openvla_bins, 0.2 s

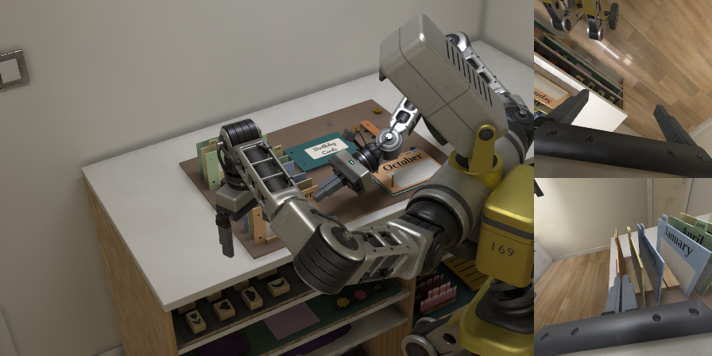R 117 40 1775, -81 57 -13, -47 -50 73, 1. L -35 102 1439, 5 81 59, -60 50 -63, 110. Base. Camera 1172, -5 -81 -59

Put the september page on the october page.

128 127 127 128 128 128 0 128 128 128 128 128 128 255 128 128 128
